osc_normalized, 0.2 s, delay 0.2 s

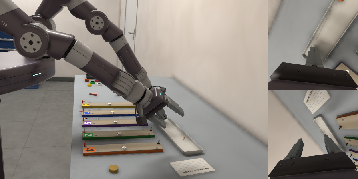R 606 213 953, 60 57 -57, -69 0 -72, 70. L 512 451 848, 51 25 -82, -38 -79 -48, 1. Camera 793 -583 1286, -37 88 -29, 91 40 7

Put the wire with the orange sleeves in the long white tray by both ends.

[0.000, 0.000, 0.000, 0.000, 0.000, 0.000, -0.50, 0.002, -0.005, 0.014, 0.003, -0.012, -0.042, 1.00]
